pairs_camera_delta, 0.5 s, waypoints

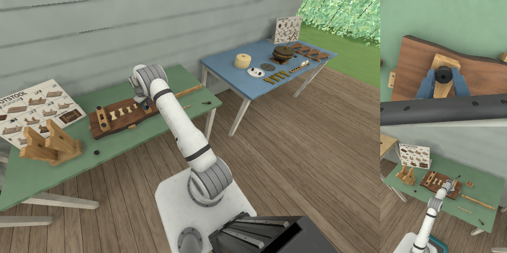R -328 -148 956, 0 58 82, -54 69 -48, 29. Base. Camera 777, 0 -59 -81

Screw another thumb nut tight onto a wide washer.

position x=+0 y=-1 z=+0 rotation rx=+0.0 ry=-1.3 rz=-1.8 grip=+11 | base forward=+0 left=+0 turn_left=+0.0
